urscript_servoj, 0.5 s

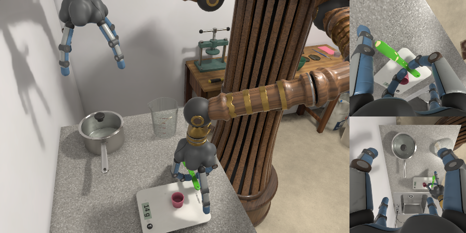R joints 57 108 -80 91 -72 99 127, 700 -362 428, 0 0 -100, 0 100 0, 195, tips 0 -110 179, 109 0 179, 0 109 179, -109 0 179. L joints 19 93 -110 88 94 -70 23, 706 8 72, -1 0 -100, -71 71 0, 12, tips 0 16 162, 126 0 173, 0 -16 163, -122 0 174. Torso joints 419. Camera 1223 228 783, -68 -39 -62, -50 87 0
servoj([0.9930, 1.8897, -1.3908, 1.5833, -1.2484, 1.7350, 2.2168]) # right
rq_move(0) # right
set_thumb([0.000, -0.110, 0.179]) # right
set_index([0.109, 0.000, 0.179]) # right
set_middle([0.000, 0.109, 0.179]) # right
set_ring([-0.109, 0.000, 0.179]) # right
servoj([0.3390, 1.6291, -1.9245, 1.5442, 1.6428, -1.2190, 0.3983]) # left
rq_move(240) # left
set_thumb([0.000, 0.016, 0.162]) # left
set_index([0.126, 0.000, 0.173]) # left
set_middle([0.000, -0.016, 0.163]) # left
set_ring([-0.122, 0.000, 0.174]) # left
set_torso([0.419])

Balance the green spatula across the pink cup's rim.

servoj([0.9967, 1.8781, -1.3958, 1.5968, -1.2578, 1.7273, 2.2229]) # right
servoj([0.2393, 1.5699, -1.8974, 1.2032, 1.6846, -1.2619, 0.1648]) # left
rq_move(255) # left
set_thumb([0.000, 0.013, 0.161]) # left
set_index([0.132, 0.000, 0.168]) # left
set_middle([0.000, -0.011, 0.160]) # left
set_ring([-0.121, 0.000, 0.175]) # left
set_torso([0.426])
